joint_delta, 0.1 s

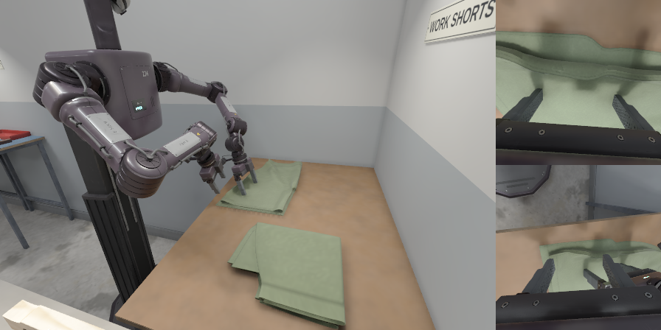R joints 51 20 -83 108 -64 -44 163, 349 84 81, 20 35 -92, 6 93 37, 75. L joints 64 51 -100 104 -46 -31 114, 457 176 20, 30 -9 -95, 29 96 0, 110. Torso joints 829. Base. Camera 624 -735 538, -17 90 -40, 99 17 -4

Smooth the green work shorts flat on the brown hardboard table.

L497503500509500494504501 B500500500
